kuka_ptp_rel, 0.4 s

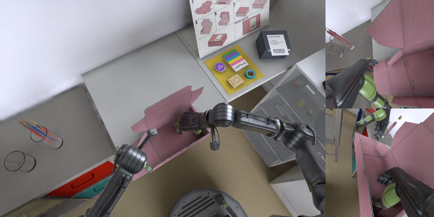R joints 43 35 -49 107 55 -70 1, 470 -84 17, 0 0 -100, 62 78 0, 48, tips 15 15 125, 21 76 125, 4 79 125, -13 80 121, -27 82 109. L joints 63 37 -65 107 53 -101 84, 465 149 54, -29 -15 -94, -86 -39 33, 96, tips 15 26 115, 21 -118 117, 4 -118 118, -12 -117 116, -28 -113 96. Torso joints 387. Base. Camera 286 116 903, 34 -17 -92, -49 -87 -2

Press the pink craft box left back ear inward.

R: GRIP(53.8)
R: SET_index({index_x -0.2, index_y 2.3, index_z -0.9})
L: PTP_REL {A1 -1.61, A2 4.00, A3 1.30, A4 1.40, A5 -1.81, A6 9.06, A7 -7.20}
L: SET_thumb({thumb_x 0.0, thumb_y -5.9, thumb_z 2.9})
L: SET_index({index_x 0.0, index_y 15.3, index_z 5.7})
L: SET_middle({middle_x 0.1, middle_y 16.1, middle_z 4.3})
L: SET_ring({ring_x 0.1, ring_y 15.9, ring_z 3.1})
L: SET_little({little_x 0.0, little_y 12.9, little_z 7.4})
